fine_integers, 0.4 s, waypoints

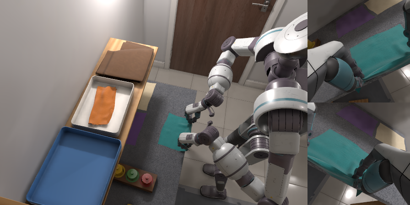R 334 -51 52, -10 8 -99, 99 -1 -10, 0, tips 22 49 153, 33 64 155, 6 61 154. L 339 130 52, -10 -7 -99, -100 0 10, 0, tips 19 -48 153, 29 -63 155, 5 -62 154. Base. Camera 420 898 1522, 10 -57 -82, -97 -23 4
33419,-5114,5181,-21468,-21181,294,0,2183,4911,15334,3333,6429,15471,594,6060,15363,33881,13040,5210,21432,-21291,-270,0,1907,-4758,15347,2890,-6316,15502,521,-6192,15418,0,0,0

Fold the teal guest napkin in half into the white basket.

31843,-5194,3229,-21459,-21192,318,2,2568,8023,13943,2860,4481,14557,675,5127,14847,32290,13175,3344,21435,-21307,-284,2,2525,-7986,13973,2868,-4064,14514,653,-5243,14902,-2,-7,1
